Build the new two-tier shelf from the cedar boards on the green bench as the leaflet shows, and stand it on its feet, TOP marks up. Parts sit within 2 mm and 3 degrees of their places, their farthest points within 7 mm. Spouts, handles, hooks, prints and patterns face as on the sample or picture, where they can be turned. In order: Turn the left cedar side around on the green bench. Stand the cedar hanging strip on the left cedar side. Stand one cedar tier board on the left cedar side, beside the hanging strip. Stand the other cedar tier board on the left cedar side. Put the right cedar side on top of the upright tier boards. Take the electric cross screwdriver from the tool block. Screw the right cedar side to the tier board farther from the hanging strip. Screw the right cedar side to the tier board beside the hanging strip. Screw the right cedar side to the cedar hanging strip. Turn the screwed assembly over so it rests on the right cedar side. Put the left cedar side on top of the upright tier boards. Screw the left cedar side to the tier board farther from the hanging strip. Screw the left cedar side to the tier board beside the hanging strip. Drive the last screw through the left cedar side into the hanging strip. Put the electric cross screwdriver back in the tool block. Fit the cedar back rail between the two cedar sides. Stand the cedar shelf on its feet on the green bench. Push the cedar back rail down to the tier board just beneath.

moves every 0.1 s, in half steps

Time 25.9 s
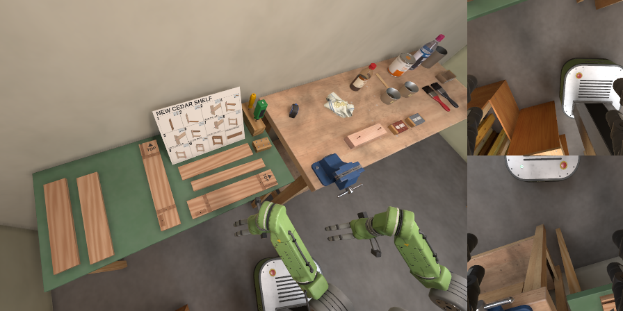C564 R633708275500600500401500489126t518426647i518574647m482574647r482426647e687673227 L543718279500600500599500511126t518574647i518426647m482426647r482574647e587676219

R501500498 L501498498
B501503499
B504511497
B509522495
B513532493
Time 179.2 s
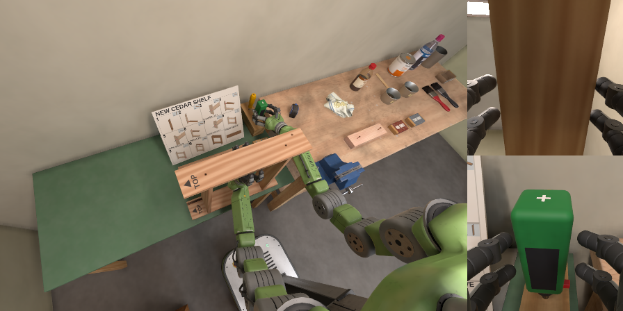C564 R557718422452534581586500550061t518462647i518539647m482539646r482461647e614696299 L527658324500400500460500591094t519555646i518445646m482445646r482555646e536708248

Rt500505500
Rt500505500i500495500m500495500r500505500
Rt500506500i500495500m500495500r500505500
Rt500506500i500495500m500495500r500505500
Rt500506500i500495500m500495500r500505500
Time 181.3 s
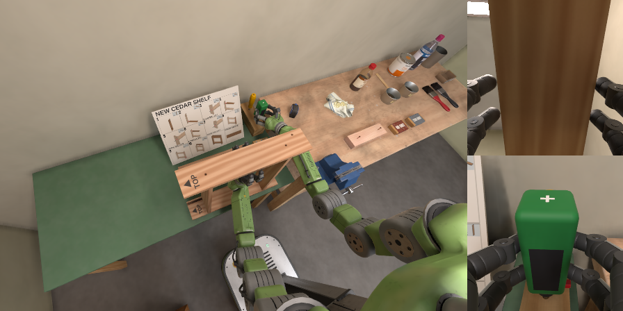C564 R557718422452534581586500550034t518477646i518528647m482526646r482476646e614696299 L527658324500400500460500591094t519555646i518445646m482445646r482555646e536708248

R501480497
R501466497
R501454497
R500452496
R500438496
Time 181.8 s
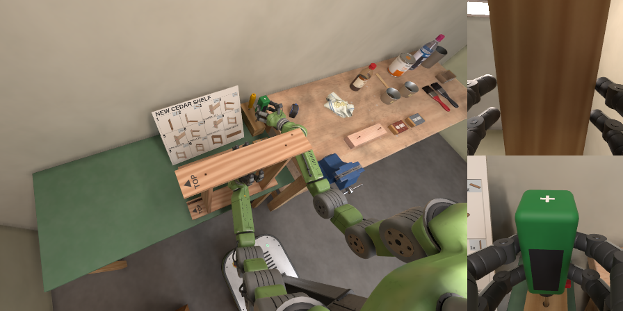C564 R557709422453534581586500550034t518477646i518528647m482526646r482476646e614695299 L528658324500400500460500591094t519555646i518445646m482445646r482555646e536708248

R501428497
R501430497
R501442497
R500466496
hold
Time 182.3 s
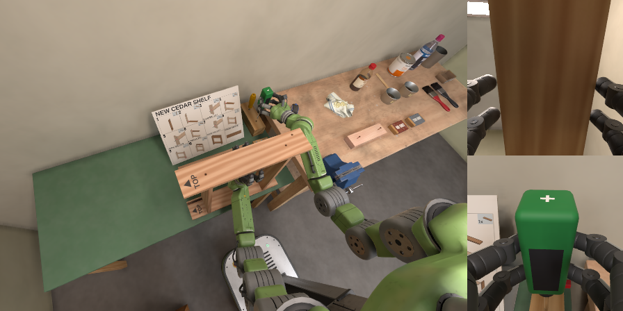C564 R557696422453534581586500550034t518477646i518528647m482526646r482476645e613691300 L527658324500400500460500591094t519555646i518445646m482445646r482555646e536708248

hold
R499496498
R500494496500498500500
R497486486501492502500
R494474472499484503500
R492468452499476503500
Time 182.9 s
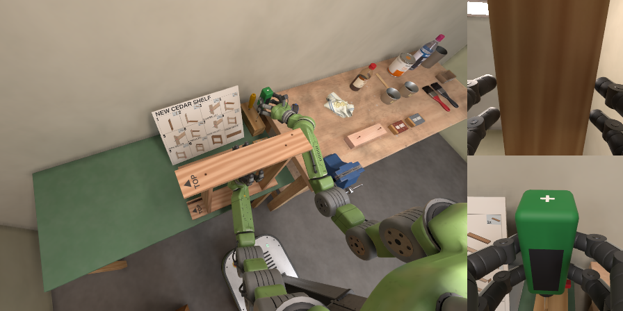C564 R556694420447534578583501555034t518477646i518528647m482526646r482476645e614691299 L527658325500400500460500591094t519555646i518445646m482445646r482555646e536708248

R493468436502468504500
R500484423503464501500
R507502417502464499500
R517520414503464496500t500540477i500443459
R524528417502462495500
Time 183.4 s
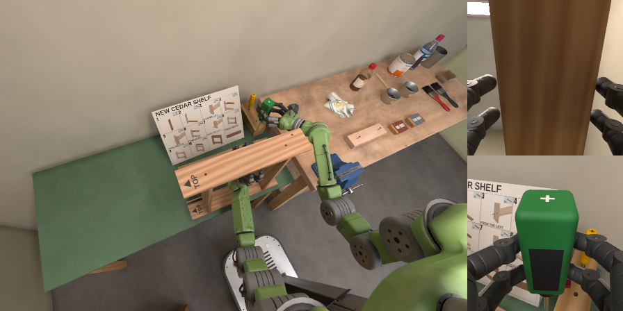C564 R557692400427533559563500578034t518477646i518528647m482526646r482476645e620695290 L528658324500400500460500591094t519555646i518445646m482445646r482555646e536708248

R524536426503464496500
R518544440504470500500
R508550464503482501500
R500548487
R498528496
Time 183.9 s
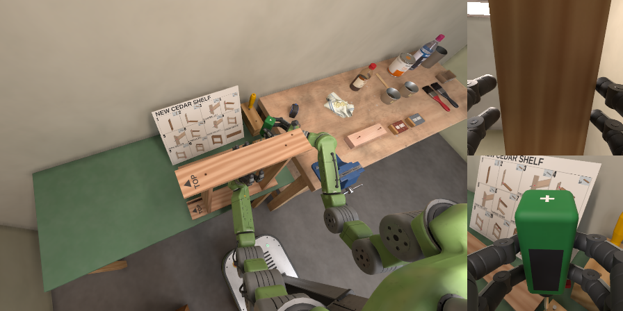C564 R560703387416533544545497589034t518477646i518528646m482526646r482476645e624698285 L528658324500400500460500591094t519555646i518445646m482445646r482555646e536708248

hold
hold
R501498497
hold
R505504493
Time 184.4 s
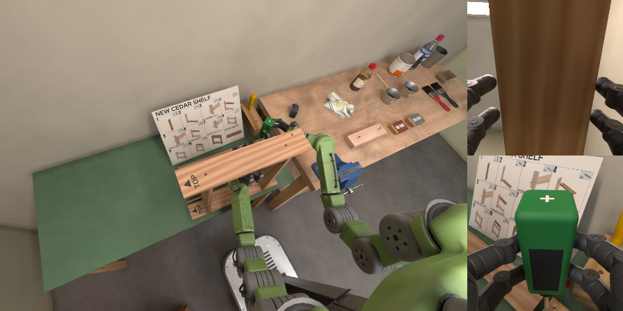C564 R560706387416533543545498589034t518477646i518528646m482526646r482476645e624699285 L528658324500400500460500591094t519555646i518445646m482445646r482555646e536708248

R510512490
R507514492
R502510495
R500510496
R499510498
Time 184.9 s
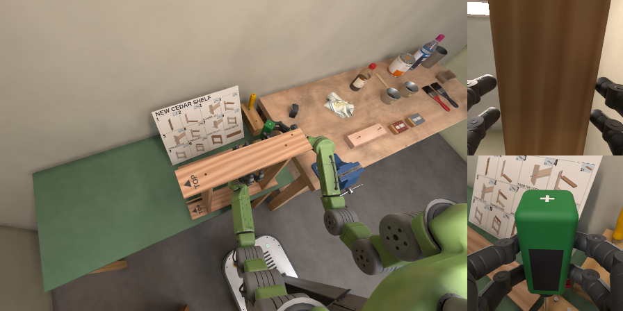C564 R561709386416533543545498589034t518477646i518528646m482526646r482476645e624700283 L528658324500400500460500591094t519555646i518445646m482445646r482555646e536708248

R499510498497500499500
R500514496
hold
R499516498
R499512498
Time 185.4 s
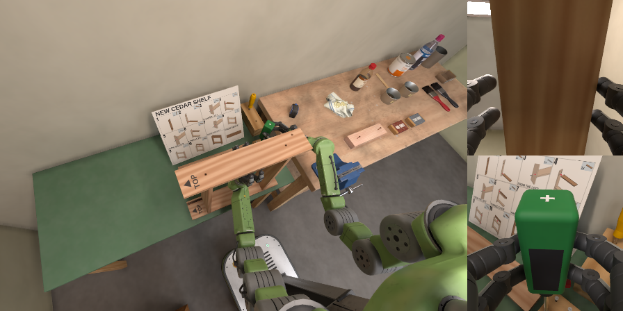C564 R561710386416533543545498589034t519477646i518528646m482526646r482476645e624700283 L527658324500400500460500591094t519555646i518445646m482445646r482555646e536708248

hold
hold
hold
hold
hold
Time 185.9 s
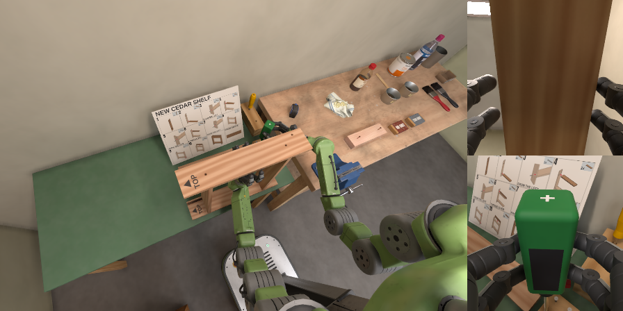C564 R561710386416533543545498589034t519477646i518528646m482526646r482476645e624700283 L527658324500400500460500591094t519555646i518445646m482445646r482555646e536708248

hold
hold
hold
hold
hold
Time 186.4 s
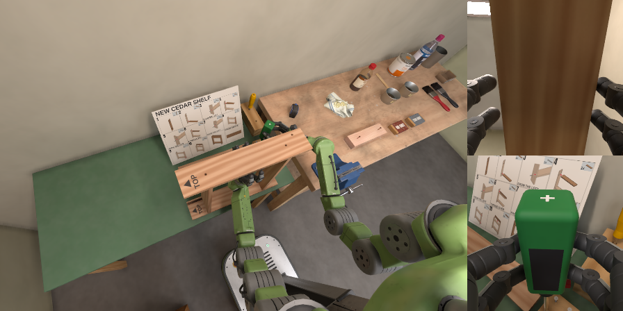C564 R561710386416533543545498589034t519477646i518528646m482526646r482476645e624700283 L527658324500400500460500591094t519555646i518445646m482445646r482555646e536708248

Rt500540478i500443458m500444460r500553465
hold
hold
hold
hold
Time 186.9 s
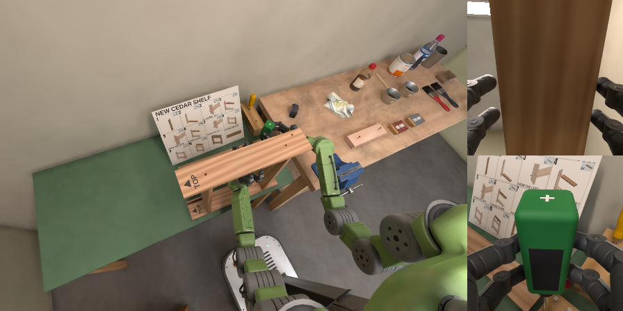C564 R561710386416533543545498589034t519477646i518528646m482526646r482475645e624700283 L527658324500400500460500591094t519555646i518445646m482445646r482555646e536708248

hold
hold
hold
hold
R500496496
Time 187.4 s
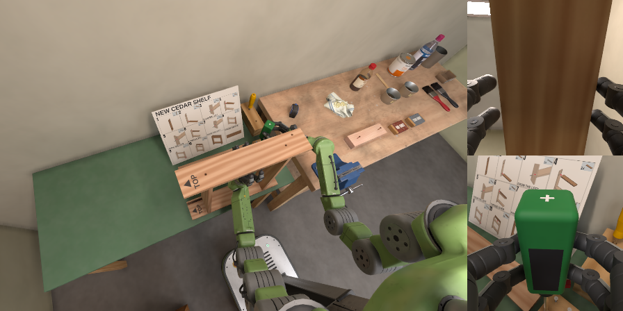C564 R561710386416533543545498589034t519477646i518528646m482526646r482475645e624700283 L527658324500400500460500591094t519555646i518445646m482445646r482555646e536708248

R500482496
R499466498
R501456497
R502450495
R499438498
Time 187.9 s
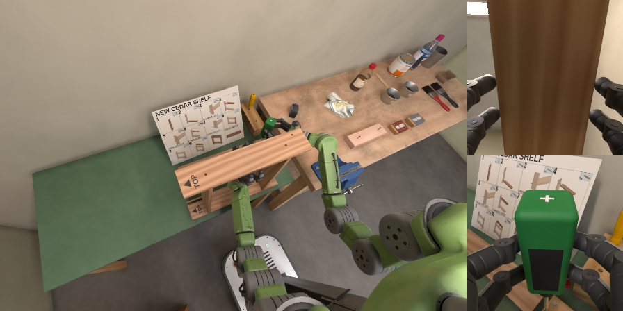C564 R561702386416534543545499589034t518477646i518527646m482526646r482475646e624698284 L527658325500400500460500591094t519555646i518445646m482445646r482555646e536708248

R492422506498498501500
R486404516496496502500e491474550
R478394523496496502500e488468563
R474394523496496502500
R468394513497494499500
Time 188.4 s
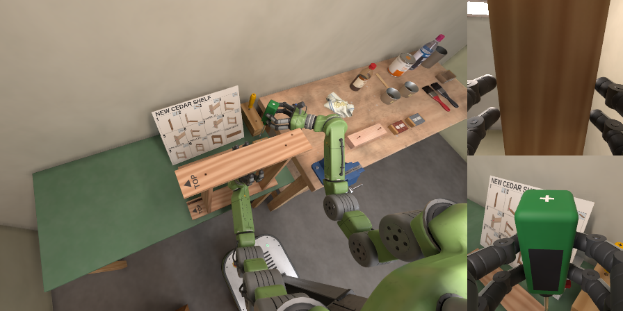C564 R557678391415534540543502590034t519477646i518527646m482526646r482475646e621690297 L527658325500400500460500591094t519555646i518445646m482445646r482555646e536708248

R463392499501492497500
R459392488503492496500
R456396478504494495500
R455400467508494494500
R453404459509494495500
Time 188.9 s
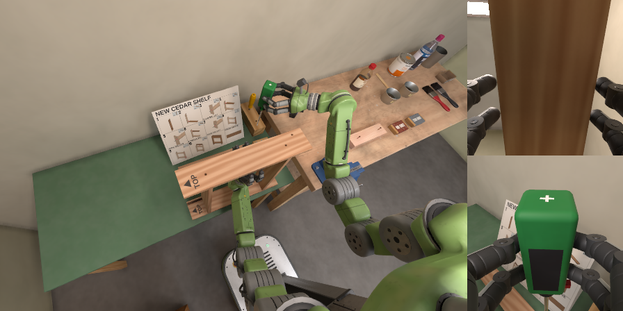C564 R546651388414537535537498593034t519477646i518527646m482526646r482475646e615676308 L528658324500400500460500591094t519555646i518445646m482445646r482555646e536708248

R454408452511494494500
R453412446511494494500
R454416439512494496500t500539479
R454418432512494498500
R456424426514494497500
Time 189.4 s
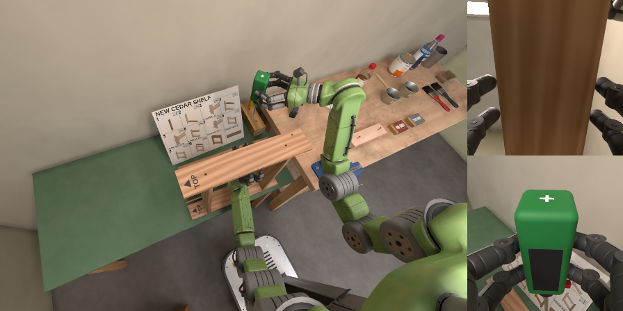C564 R533628374414537534532487594034t518477646i518527646m482526646r482475646e607665309 L527658324500400500460500591094t519555646i518445646m482445646r482555646e536708248

R457426423513494500500
R459430420512494501500e465474489
R462434416510494502500e465476485
R463438413509492504500e466478479
R463442411507490505500e465480478
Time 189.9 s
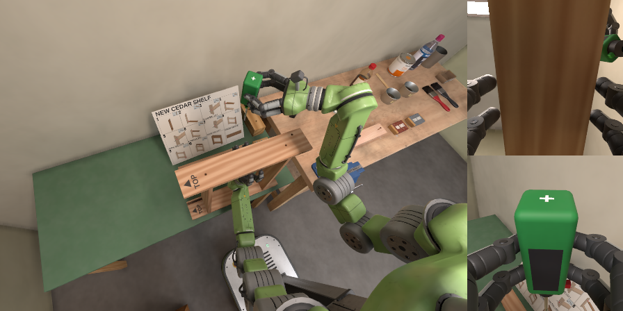C564 R523612355412534534527478594034t518477646i518527646m482526646r482475646e598658304 L527658324500400500460500591094t519555646i518445646m482445646r482555646e536708248

R463448409506490506500
R462450407504490507500
R459456406498488505500e460480476
R454460406494484506500e457478482
R446468408488480504500e457478482
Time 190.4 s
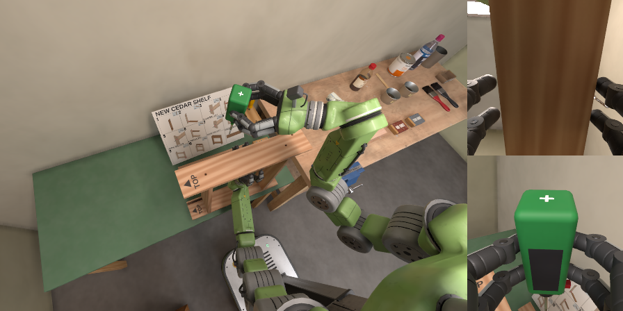C564 R510598328407529524518478596034t518477646i518527646m482526646r482475646e587653297 L527658324500400500460500591094t519555646i518445646m482445646r482555646e536708248

R442478413482480501500
R440488421477478499500
R442502434475478495500
R461522457482486496500
R482536480490494498500
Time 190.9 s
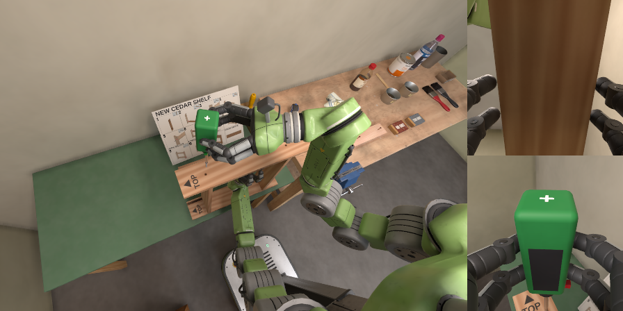C564 R495598309406533502501496600034t518477646i518527646m482526646r482475646e580648292 L527658324499400500460500591094t519555646i518445646m482445646r482555646e536707248

R497528495
hold
hold
hold
hold
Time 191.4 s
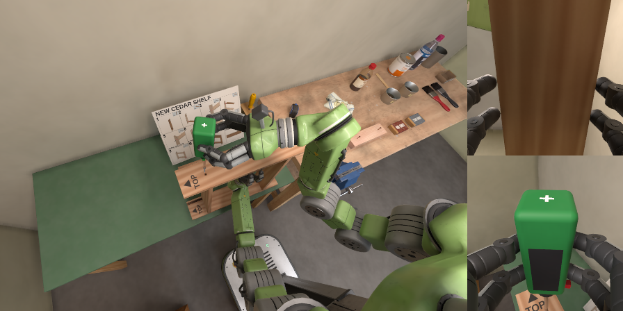C564 R494602309406533501500498600034t518477646i518527646m482526646r482475646e581651292 L527658324500400500460500591094t519555646i518445646m482445646r482555646e536707248

hold
R504498498
hold
hold
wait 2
R505512497 Lt500495500i500506500m500506500r500494500
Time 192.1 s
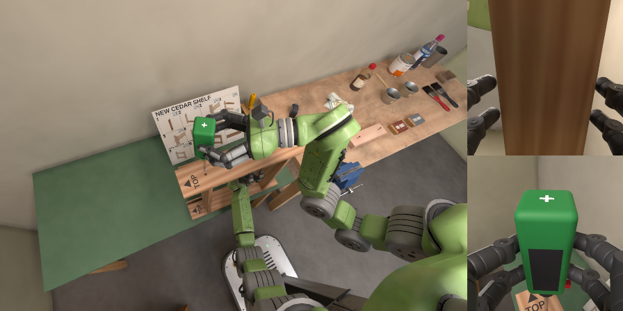C564 R495602309406533501500498600034t518477646i518527646m482526646r482475646e581651292 L527658324500400500460500591094t519555646i518445646m482445646r482555646e536707248

R506526499
R506530499 Lm500506500r500494500
R504526498 Lt500502500i500501500m500501500r500499500
R503514496t500539480i500443457m500445459r500553466 Lt500499501i500506501m500507501r500494501
R503504496 Lt500498501
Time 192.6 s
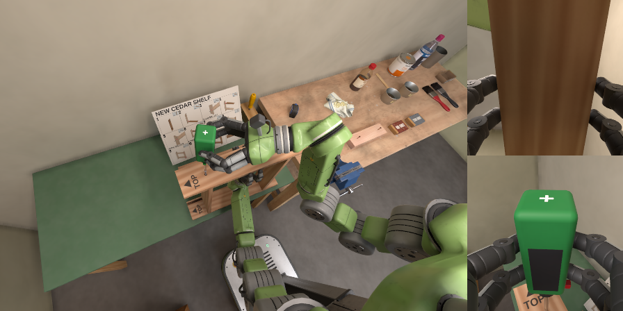C564 R495608309406533501500498600034t518477646i518527646m482526646r482475646e583657291 L527658324500400500460500591087t519552647i518450647m482450646r482552646e536707248

hold
Li500505500r500493500
hold
hold
L504496498
L506496499
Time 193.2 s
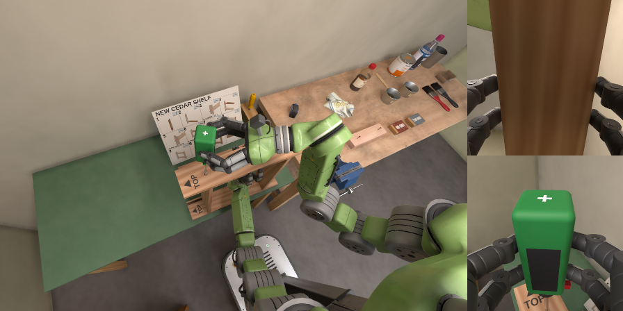C564 R495609309406533501500498600034t518476646i518526646m482525645r482475646e583657291 L527658324500400500460500591086t519552647i518450647m482450647r482552646e536707248

hold
Rt500541479i500445459m500446461r500554465
hold
hold
R503500496
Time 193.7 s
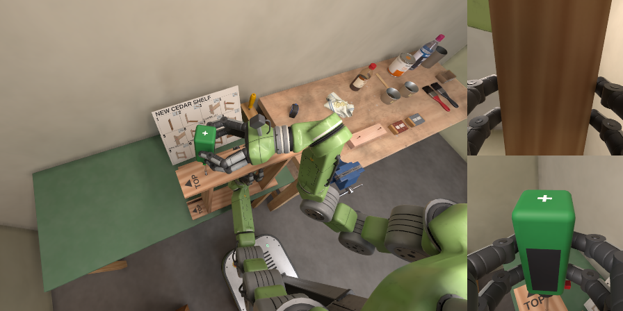C564 R495609309406533501500498600034t518476646i518527646m482525645r482475646e583657291 L528658324500400500460500591086t519552647i518450647m482450647r482552646e536707248

R503504496
R501506497
R501504497
R501502497
R502502499
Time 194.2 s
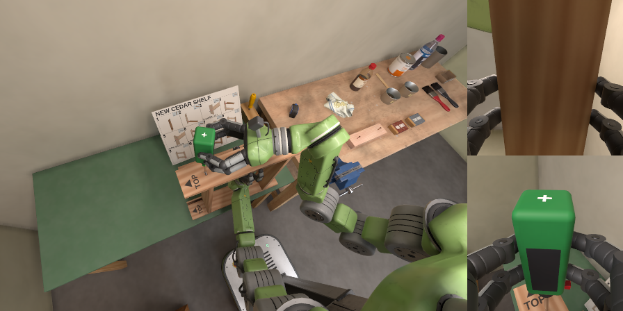C564 R495610309406533501500498600034t518476646i518527646m482525645r482475646e583658290 L528658324500400500460500591086t519552647i518450647m482450647r482552646e536707248

R502502499
hold
R502504499
R500504500499500498500
hold
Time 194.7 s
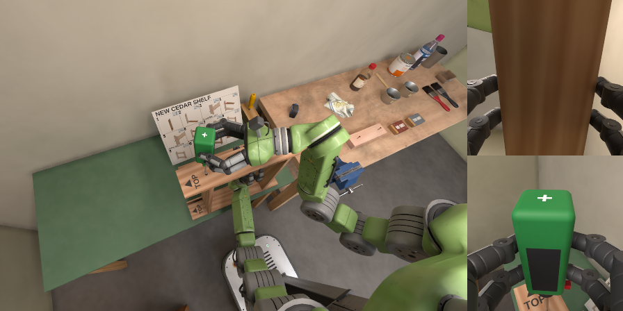C564 R495610309406533500500498600034t518476646i518527646m482525645r482475646e583658290 L528658324500400500460500591086t519552647i518450647m482450647r482552646e536707249

hold
R499506498
hold
R500508500
R498508501
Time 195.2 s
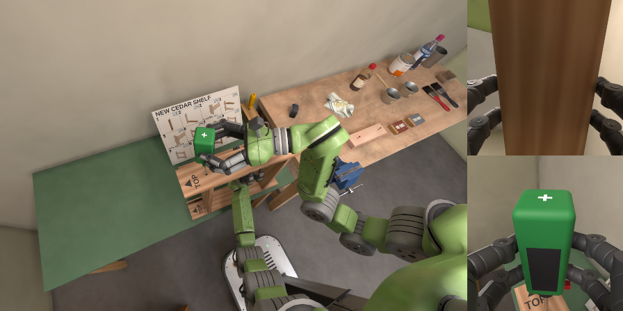C564 R495610309406533500500498600034t519476646i518527646m482525645r482474646e583658290 L528658324500400500460500591086t519552647i518450647m482450647r482552646e536707249

hold
R496510502
R496512502
R496512502501500497500
hold
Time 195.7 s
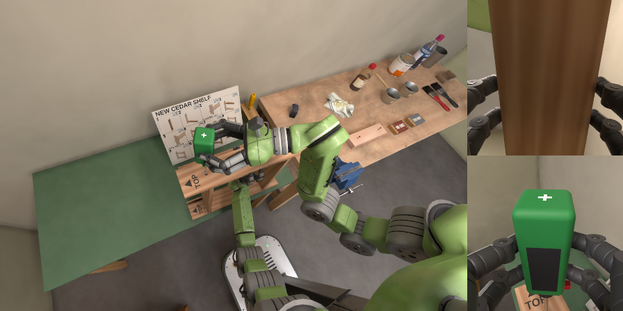C564 R494610308406534500499498600034t519476646i518527646m482525645r482474646e583658290 L528658324500400500460500592086t519552647i518450647m482450647r482552646e536707249

hold
hold
hold
hold
R495520503
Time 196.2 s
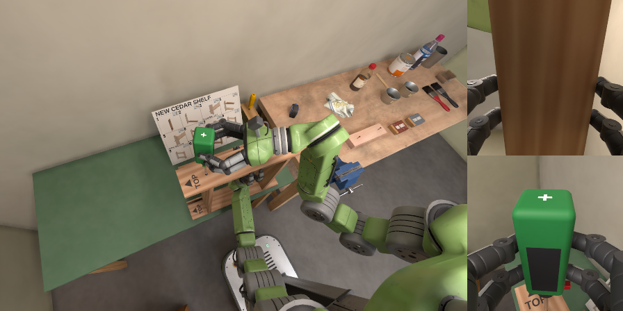C564 R494610309406533500499498600034t519476646i518527646m482525645r482474646e583658291 L528658324500400500460500592086t519552647i518450647m482450647r482552646e536707249

R493526504
R490532507500500496500t500542474i500445462m500446464r500554462
R487538509
R485542510497502495500
R483544511
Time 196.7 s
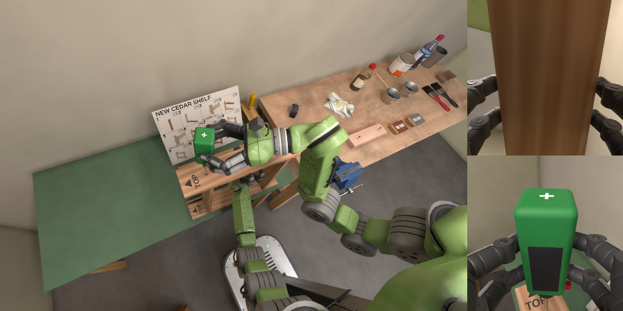C564 R495610308405532499499498600034t519477645i518527646m482526645r482475645e583658291 L528658324500400500460500592086t519552647i518450647m482451647r482552646e536707249

R483546511498502492500
hold
R483548511
hold
hold
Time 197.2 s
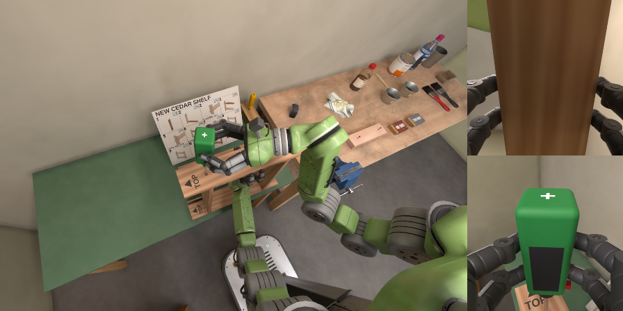C564 R495610308405532499498498600034t519477645i518528646m482526645r482476645e583659291 L528658324500400500460500591086t519552647i518451647m482451647r482552646e536707249

R483550511t499541476r500553464
hold
R482550512
hold
hold
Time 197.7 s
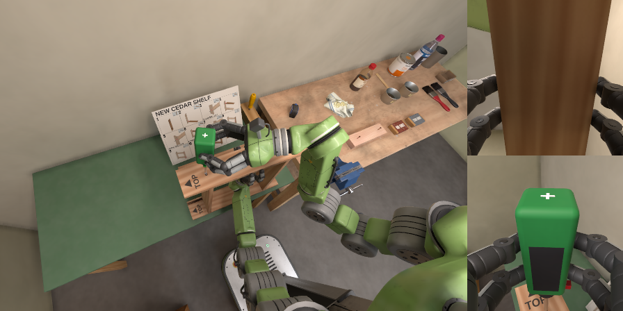C564 R495610308405532499498497600034t519477645i518528646m482526645r482476645e584659291 L528658324500400500460500591086t519552647i518451647m482451647r482552646e536707249

hold
hold
R484536513
R488524511499502494500
R493514508e496508500
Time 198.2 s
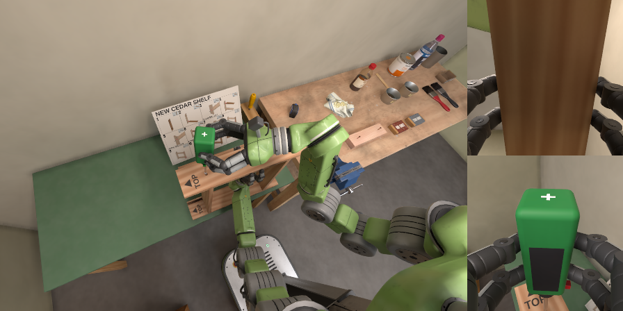C564 R495610309406533499498498600034t519477645i518528646m482526645r482476645e583658291 L528658324500400500460500591086t519552647i518450647m482451647r482552646e536707249

R499506503499502498500
R501504502
R502502499
R504502498502502499500 L501500497m500505500r500493501
R503500496
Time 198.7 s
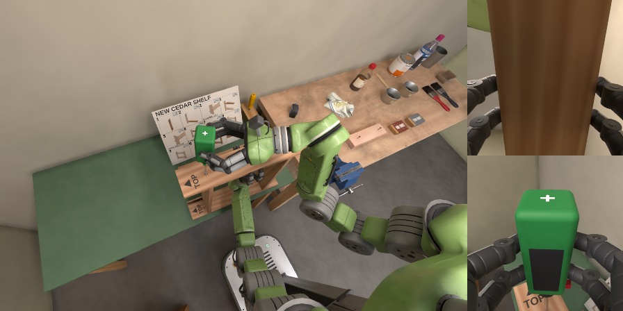C564 R495610309406533500499498600034t519477645i518528646m482526646r482476645e583658291 L528658324500400500459500591086t519552647i518450647m482451647r482552646e536708248

hold
R501498497
R501500497
R501502497
hold
R502504499
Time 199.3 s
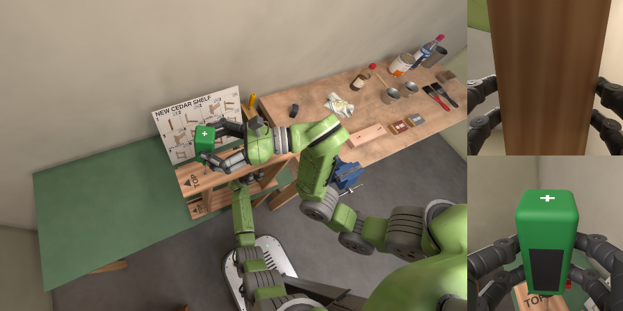C564 R495610309406534500499497600034t518477645i518528646m482526646r482476645e583658291 L528658324500400500460500591086t519552647i518450647m482451647r482552647e536708248

R500504500
hold
Lm500504500
R499506498
hold
hold
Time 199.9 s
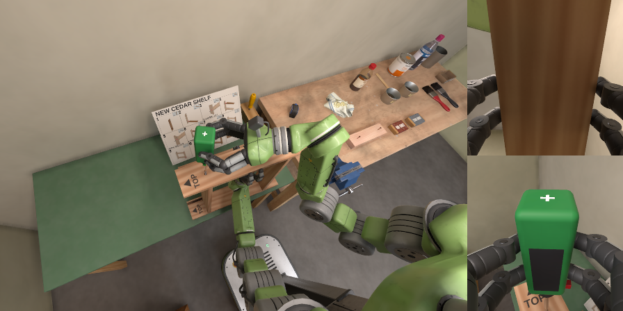C564 R495610309406533500499497600034t519477645i518528646m482526646r482476645e583658291 L528658324500400500460500591086t519552647i518450647m482451647r482552647e536708248

R498508501
hold
R498508501499500498500
R496510502
R496512502
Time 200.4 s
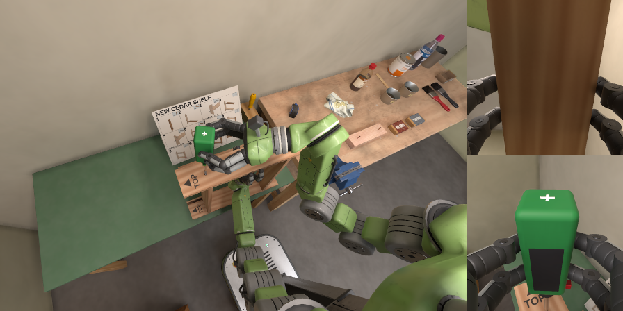C564 R494610309406533500499498600034t519477645i518528646m482526646r482476645e583658291 L528658324500400500460500591086t519552647i518450647m482451647r482552647e536708248

hold
R496512502
hold
hold
hold
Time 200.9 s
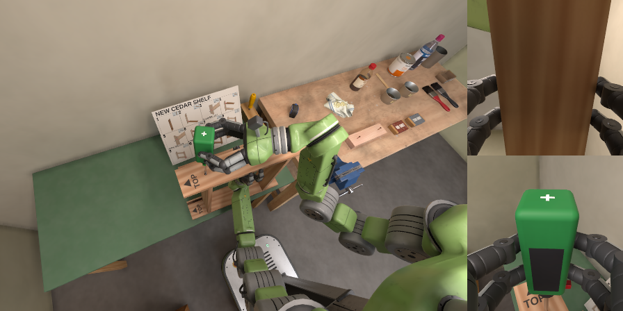C564 R494610309406533500499498600034t519477645i518528646m482526646r482476645e583658291 L528658324500400500460500591086t519552647i518450647m482451647r482552647e536708248

hold
hold
hold
R496516500499502498500
R494522501
